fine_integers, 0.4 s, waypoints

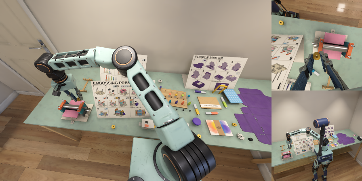R 311 559 196, 1 0 -100, -40 92 -1, 24. Base. Head 6 53. Camera -6 143 755, 60 6 -80, 11 -99 0
31100,55879,19607,-6330,30716,-97,2382,0,0,0,1060,9263

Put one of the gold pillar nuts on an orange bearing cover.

31213,55756,18658,-6308,30706,-17,1417,0,8,1,1056,9262
